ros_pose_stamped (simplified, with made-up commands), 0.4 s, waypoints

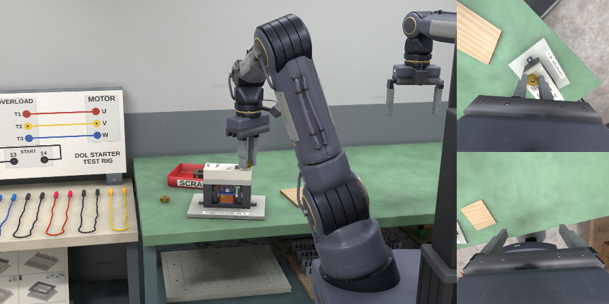R 450 -76 238, 0 0 -100, 0 -100 0, 110. L 359 364 129, 0 0 -100, -69 72 0, 23. Base. Camera -1059 454 577, 96 -3 -29, -3 -100 0
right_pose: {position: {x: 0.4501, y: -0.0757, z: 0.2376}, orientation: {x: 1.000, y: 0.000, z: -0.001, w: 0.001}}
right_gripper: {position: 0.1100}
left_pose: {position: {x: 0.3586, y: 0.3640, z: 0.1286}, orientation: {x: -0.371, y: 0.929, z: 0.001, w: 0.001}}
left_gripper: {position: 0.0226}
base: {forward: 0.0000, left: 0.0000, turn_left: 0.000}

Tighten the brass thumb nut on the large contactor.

right_pose: {position: {x: 0.4502, y: -0.0758, z: 0.2376}, orientation: {x: 1.000, y: 0.000, z: 0.000, w: 0.000}}
left_pose: {position: {x: 0.3585, y: 0.3630, z: 0.1288}, orientation: {x: -0.287, y: 0.958, z: 0.000, w: 0.001}}
left_gripper: {position: 0.0376}
